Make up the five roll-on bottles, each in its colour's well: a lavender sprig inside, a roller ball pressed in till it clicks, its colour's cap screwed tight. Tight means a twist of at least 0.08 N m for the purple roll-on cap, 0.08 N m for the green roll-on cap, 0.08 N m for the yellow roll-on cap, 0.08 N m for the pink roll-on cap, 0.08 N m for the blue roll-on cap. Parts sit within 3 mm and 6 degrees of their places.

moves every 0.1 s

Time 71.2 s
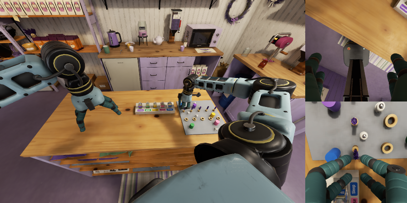C547 R556642369500600499503499400014t519484631i519515630m481515630r481485630e599560314 L451582306500600500584500554112t519566631i519434631m481434631r481566631e402538251 E467547

hold
R500505502
hold
Rt500507500i500495500m500494500r500506500
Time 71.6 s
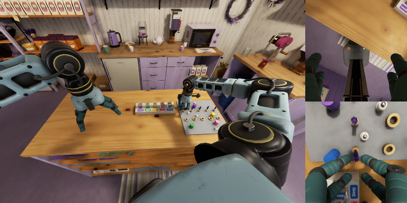C547 R556643370500600499503499400016t519484632i519516631m481517631r481484631e598560315 L451582306500600500584500554112t519566631i519434631m481434631r481566631e402538251 E467547

hold
Rt500507499i500495500m500494500r500506500
Rt500505499m500494500r500506500
Rt500501500i500499500m500494500r500506500
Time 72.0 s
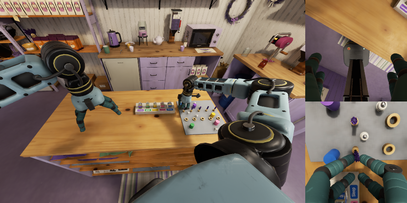C547 R556643370500600500503499400006t519491632i519513632m481510631r481491631e598560315 L451582306500600500584500554112t519566631i519434631m481434631r481566631e402538251 E467547

Rt500501499m500494499
Rt500504498i500493497m500496498r500504498
Rt500507497i500491496m500495496r500506496
Rt500506498m500495497
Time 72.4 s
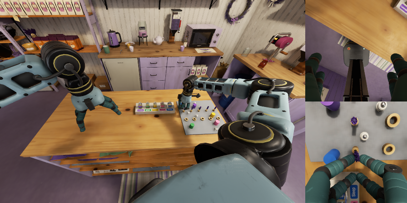C547 R556643370500600500503500400005t519491631i519512631m481507631r481494631e598560315 L451582306500600500584500554112t519566631i519434631m481434631r481566631e402538251 E467547

hold
hold
R500491502r500505498
R498479502
